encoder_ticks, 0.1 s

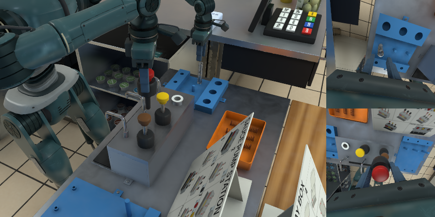R joints 107 26 -90 92 -75 97 -135, 456 -79 1131, 0 -1 -100, 39 -92 0, 51. L joints 102 74 -116 100 91 -75 -154, 423 420 943, 0 0 -100, 3 -100 0, 34. Torso joints 440. Base. Camera 790 -630 1567, -36 69 -63, 89 45 -1
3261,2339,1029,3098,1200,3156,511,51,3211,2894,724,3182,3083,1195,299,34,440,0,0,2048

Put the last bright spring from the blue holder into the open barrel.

3262,2338,1029,3097,1200,3156,511,42,3204,2891,723,3176,3082,1203,298,34,440,0,0,2048
